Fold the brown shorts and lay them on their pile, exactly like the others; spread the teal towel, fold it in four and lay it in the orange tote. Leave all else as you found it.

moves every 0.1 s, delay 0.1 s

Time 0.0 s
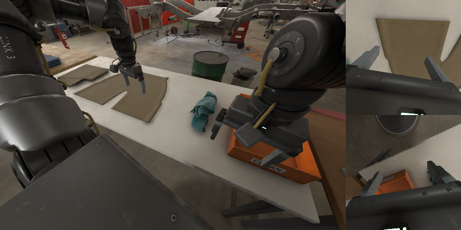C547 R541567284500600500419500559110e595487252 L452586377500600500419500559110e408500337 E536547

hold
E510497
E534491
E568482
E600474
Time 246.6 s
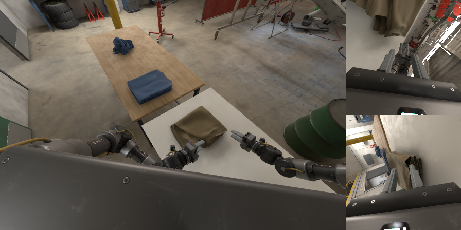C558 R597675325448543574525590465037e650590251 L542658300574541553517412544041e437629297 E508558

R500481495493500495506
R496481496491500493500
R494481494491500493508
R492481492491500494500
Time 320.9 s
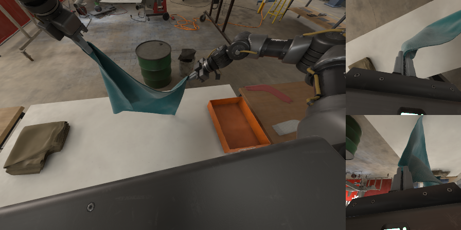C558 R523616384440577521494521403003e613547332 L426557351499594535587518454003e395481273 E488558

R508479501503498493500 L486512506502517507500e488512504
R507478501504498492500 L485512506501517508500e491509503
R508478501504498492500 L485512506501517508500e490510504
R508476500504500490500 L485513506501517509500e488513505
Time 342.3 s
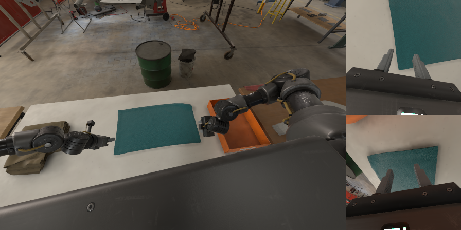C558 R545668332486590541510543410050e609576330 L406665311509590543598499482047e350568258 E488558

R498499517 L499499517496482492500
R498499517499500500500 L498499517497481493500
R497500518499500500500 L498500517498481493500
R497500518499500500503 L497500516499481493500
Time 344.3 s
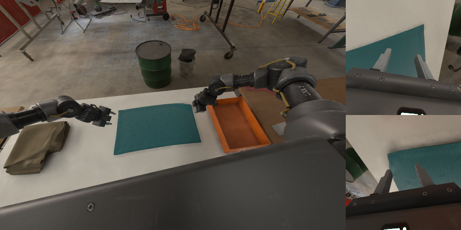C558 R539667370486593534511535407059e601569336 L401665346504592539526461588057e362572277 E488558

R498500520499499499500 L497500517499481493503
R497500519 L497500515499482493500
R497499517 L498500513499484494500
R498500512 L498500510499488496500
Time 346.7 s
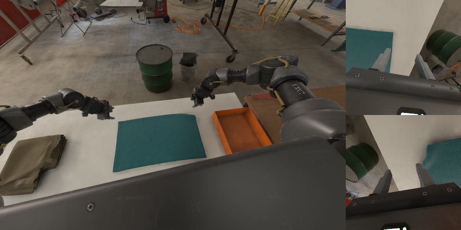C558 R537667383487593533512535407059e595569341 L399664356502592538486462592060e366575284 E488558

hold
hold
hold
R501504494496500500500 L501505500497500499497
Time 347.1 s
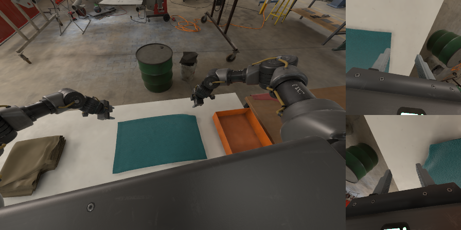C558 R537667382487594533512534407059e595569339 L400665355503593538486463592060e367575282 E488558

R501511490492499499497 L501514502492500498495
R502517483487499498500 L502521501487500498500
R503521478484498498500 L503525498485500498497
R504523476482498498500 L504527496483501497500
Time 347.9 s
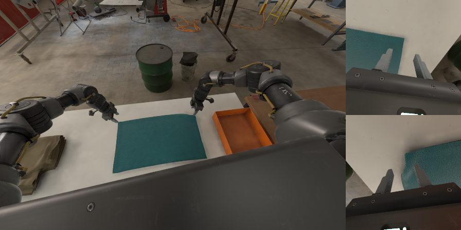C558 R539680370490600499516500401050e585576340 L401681354510599506485495599052e386581297 E488558

R501529498 L499528500497500500497e541518512
R501524498 L498524499e531519505
R500517499500500500500 L499517499e527518503
R499509500 L499509500e516510501
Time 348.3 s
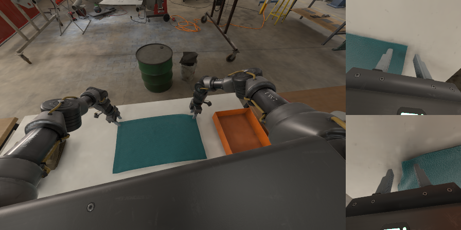C558 R539692368491599489516491402050e576583339 L402692353511599497486504599049e405589303 E488558

Le506503501
hold
hold
hold
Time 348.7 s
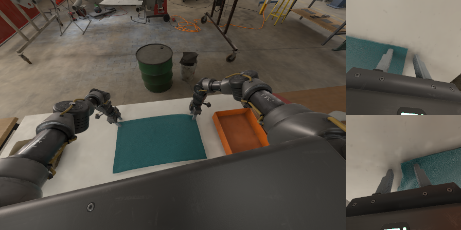C558 R539694368491599489516491402050e575585338 L402694353511599497485504599050e409591304 E488558

hold
hold
hold
R500500501
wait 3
R500501499500500500494 L500501499500500500495
R500501497500500500488 L500502498500500500489
R501501496 L500502497
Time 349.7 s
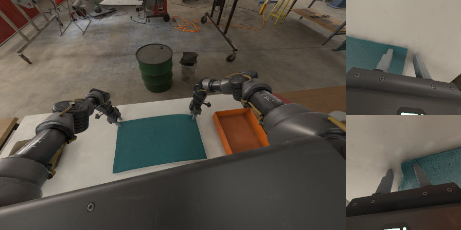C558 R539694368491599489516491402050e575585339 L402694353511599497486504599049e409591304 E488558

R501501496500500500490 L500501496500500500489
R501501497 L501502496
R500501497500500500495 L500502496500499500495
R500500496 L501502496
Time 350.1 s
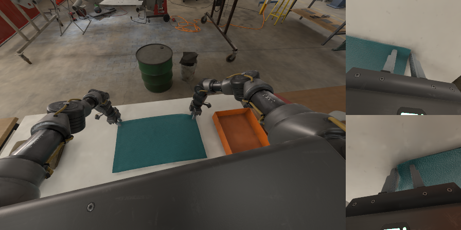C558 R539694367491599489516491402032e576585338 L402694352511599497486504599032e405591303 E488558

R500500496500500500493 L501502496500500500494
R500500496 L501501496
R500501497500500500494 L500502496501500500494
R500501497 L500502496
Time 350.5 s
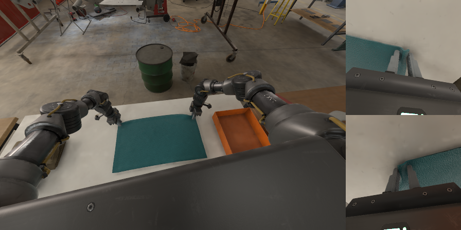C558 R539694365491599490516491402020e578585338 L402694351511599497485504599020e402590302 E488558

R501501496500500500495 L500502496500500499495
R501501496 L500502495
R501501496500500500495 L500502496500500500495
R501501496500500500495 L501502495500500500495
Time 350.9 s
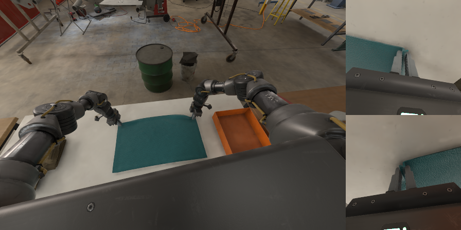C558 R540694364491599490516491402011e579585338 L402694349511599498485504599009e398589301 E488558

L501502496
R500503498
hold
L500502500500500500490
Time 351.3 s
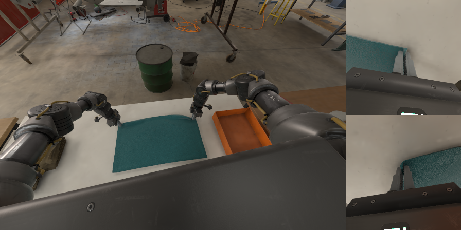C558 R540693363491599490516491402005e581585338 L403694348511599498485504599004e396589300 E488558

hold
R501504499500500500490
hold
hold
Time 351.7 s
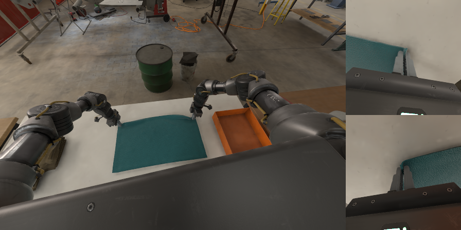C558 R540693363491599490516492402005e581585338 L403694348511599498486504599004e395589300 E488558

hold
hold
R500504500
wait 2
R501499499 L500497498
R501493498502501500500 L500490497
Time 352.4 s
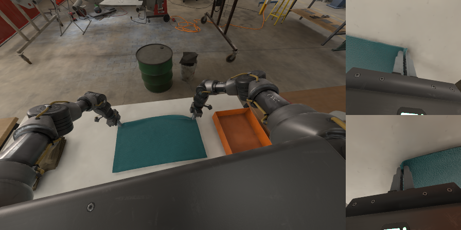C558 R540693363491599490516492402005e581585338 L403694348511599498486504599004e395589300 E488558

R501485495504501501500 L500481495
R501477493505500501500e523483501 L501475492501500500500
R502475491504500502500e522481501 L502473488501499499500
R502476489e520484499 L502473486502499499500
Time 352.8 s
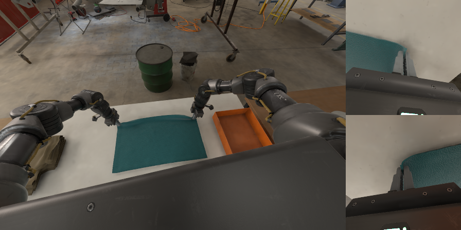C558 R540689361490599494516495401005e588581337 L403689346511599498485504599004e387585296 E488558

R501478487501501502500e520487497 L502474484502500498500
R501480487501500502500 L502477482
R502482486501500502500 L503479481501500498500
R503484485501500502500 L503481480502500499500
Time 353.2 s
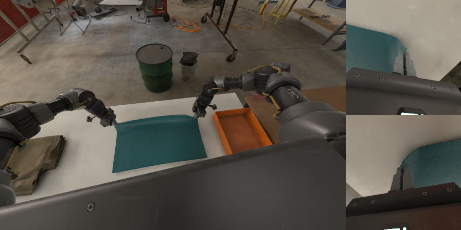C558 R541680357488599497515499401005e596575337 L404679340512599501485501599004e375579289 E488558

R503486482502500501500 L503482479502500499500
R503486481 L503482477502500500500
R503486480502501500500 L503483475
R503487479 L504484474501499500500
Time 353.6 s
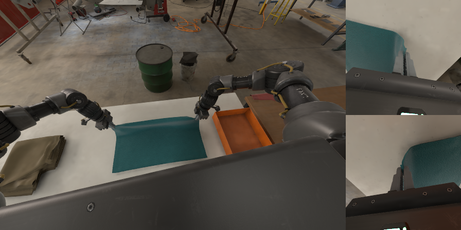C558 R542673349486599499515501401005e602572335 L405670331513599504485498599004e367575282 E488558

R503488478502500501500 L504486474502499500500
R503490477 L504487473
R504493477502500500500 L504491472502500500500
R503496477502501500500 L505494473
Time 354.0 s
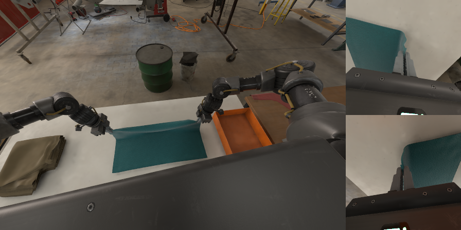C558 R543668341485599502515504401005e608570333 L407664321513599506484496599004e360573274 E488558

R503499478503501500500e507501496 L504498473503500500500e489498483
R503500479504501501500e506501496 L504501474504499500500
R503503479505500501500e507505495 L504504473505499500500
R504504478505500501500 L504506473505499500500
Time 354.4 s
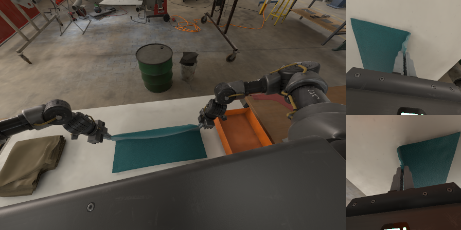C558 R544667333485599505514507401005e610571331 L408662311513599509484493598004e356572267 E488558

R504506478505501501500 L504508472505500501500
R504507479505501501500 L504510472505499501500
R503509480505501500500 L504511474505499501500
R503509479506501500500 L504512474506499501500
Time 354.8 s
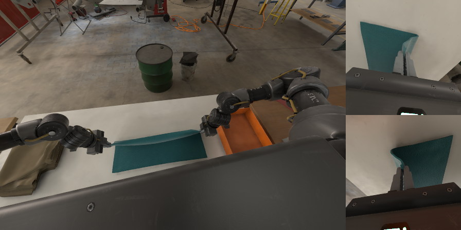C558 R546669323484598512513514402005e613575329 L410665299511598516483486597004e353575259 E488558

R502509480506501501500 L504512476506500500500
R503510481505500501500 L503512476505500500500
R503512482505500501500 L503514478505499500500
R503514482505501501500 L504516478506499501500
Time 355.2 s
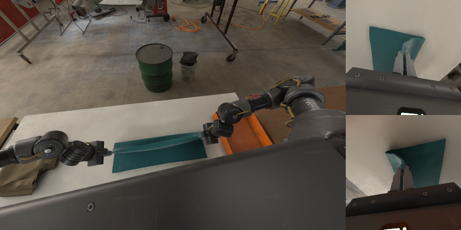C558 R547673315483597519512521403005e615581325 L412670289511597523482479596004e351579249 E488558

R502516482506501501500 L504518479506499501500
R502516483506501501500 L503519480505499501500
R502514486505500501500 L502517484504499500500
R502510491503500501500 L501512488504500500500
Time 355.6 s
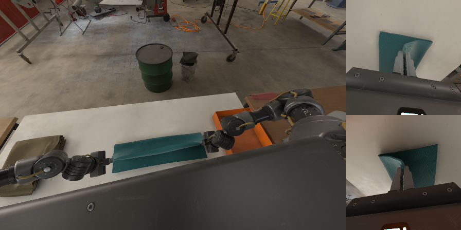C558 R548678309483595525511527404004e619590316 L413676281509595529481473594004e350584238 E488558

R501505496502500501500 L500506494
hold
hold
L500500501
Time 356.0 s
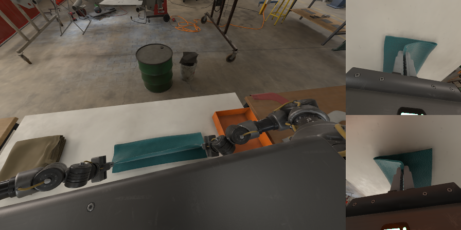C558 R549682306482594529510531405004e624594310 L413681278509594533481469593004e350586233 E488558

hold
hold
hold
hold
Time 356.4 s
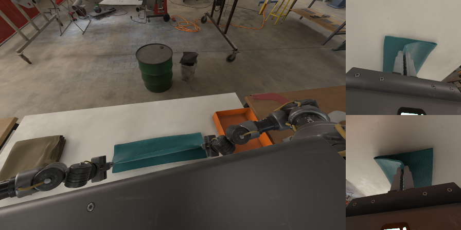C558 R549682306482594528510531405004e624594310 L413681277509594533481470593004e350586233 E488558

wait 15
R500499500
hold
R500500500 L500501500
R500503499501501500500 L501504499501499501500
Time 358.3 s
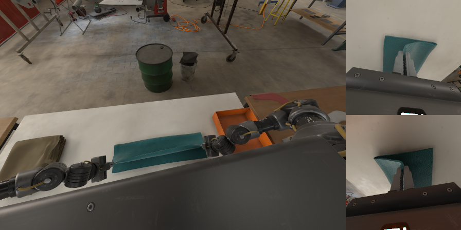C558 R549682306482594528510531405004e624594310 L413681277509594533481470593004e350586233 E488558

R500507498502501500500 L501508498502499501500
R500510498503500501500 L501511497503500501500
R500512498504500501500 L501513497504500500500e503507494
R501513498504501501500 L501515497504500500500e504509494
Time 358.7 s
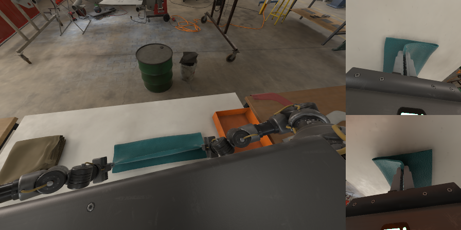C558 R549684305482594530510532406004e625597306 L413684277508594534481468593004e351588231 E488558

R502512499504501500500 L501514497504499501500
R501510500504500500500 L500512498503499501500
R501507500 L500507499
hold
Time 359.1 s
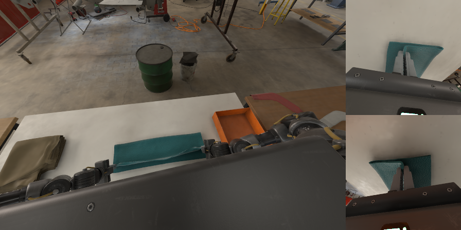C558 R549689304482592534509536407004e627602299 L414689276507592538481464591004e353593230 E488558

L500501500501500500500
L500500500
hold
R500500500500500500511 L500499500500500500511
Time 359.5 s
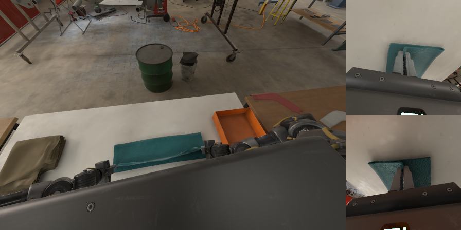C558 R550690304481592535509537408004e627603298 L414690276507592539481463591004e353593229 E488558

R500499500
R500499501500500500520 L500499501500500500515
R500499501
R500499501 L500498500
